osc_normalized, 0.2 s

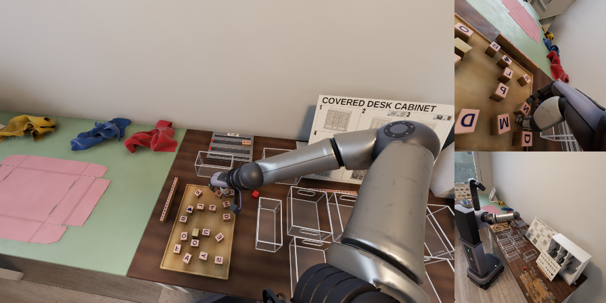R 432 -110 29, 3 2 -100, 77 63 4, 17, tips 12 19 104, 13 60 105, 6 37 62, -9 34 55. Base. Head -20 49. Camera 124 -28 611, 62 -22 -76, -34 -94 0

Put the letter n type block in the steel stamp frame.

[0.000, 0.000, 0.000, 0.000, 0.000, 0.000, 0.68, 0.005, 0.032, 0.000, 0.000, -0.031, 0.000, 0.000, 0.000, 0.000, 0.000, 0.000, 0.000, 0.000, 0.000, 0.000, 0.000, 0.000]
